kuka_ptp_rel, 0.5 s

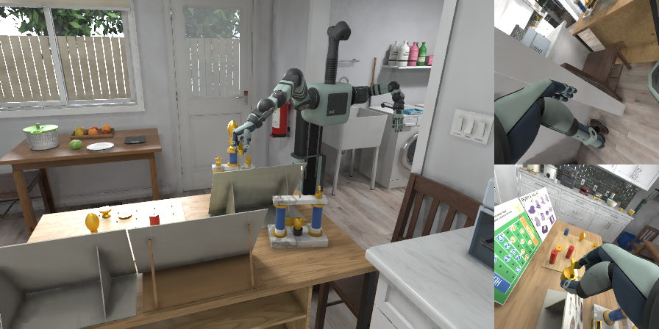R joints 132 36 -36 58 24 -26 62, 440 -763 1136, 39 -23 -89, -47 -88 2, 11, tips 14 22 104, 13 54 106, 5 38 53, -8 36 47. L joints 98 132 100 136 72 -27 -117, 218 400 1048, 1 1 -100, -77 64 0, 81, tips 13 10 103, 18 -89 104, 3 -90 105, -11 -90 102. Torso joints 811. Base. Camera 1501 -1283 1507, -83 43 -34, 46 89 1

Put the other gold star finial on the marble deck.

R: PTP_REL {A1 0.66, A2 0.08, A3 -0.25, A4 0.63, A5 -0.05, A6 0.40, A7 -0.15}
R: GRIP(0.0)
L: PTP_REL {A1 0.05, A2 0.58, A3 0.24, A4 0.28, A5 0.12, A6 -0.30, A7 -0.23}
SET_base({forward 122.2, left 3.5, turn_left 0.08})
